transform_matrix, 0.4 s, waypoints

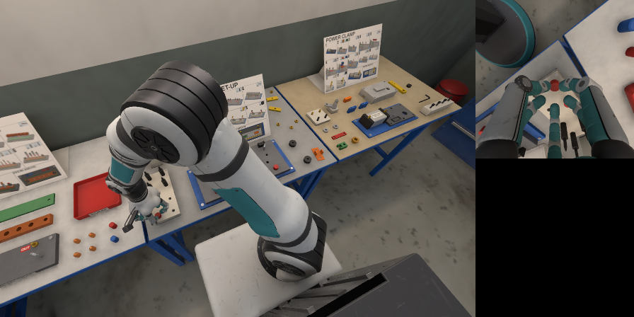R 384 332 74, 0 0 -100, 100 2 0, 33, tips 0 -24 146, 23 -7 146, 14 20 147, -15 20 146, -24 -7 147. Base. Head -23 55. Camera 7 161 825, 52 -23 -82, -40 -92 0
matrix: -0.022 1.000 -0.004 0.384 1.000 0.022 0.001 0.332 0.001 -0.004 -1.000 0.074; gripper: 0.033; thumb: 0.000 -0.024 0.146; index: 0.023 -0.007 0.146; middle: 0.014 0.020 0.147; ring: -0.015 0.020 0.146; little: -0.024 -0.007 0.147
base: 0.000 0.000 0.000
head: -0.409 0.968

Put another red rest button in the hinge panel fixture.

matrix: -0.013 1.000 -0.005 0.384 1.000 0.013 0.000 0.332 0.000 -0.005 -1.000 0.051; little: -0.023 -0.007 0.147
base: 0.000 0.000 0.001
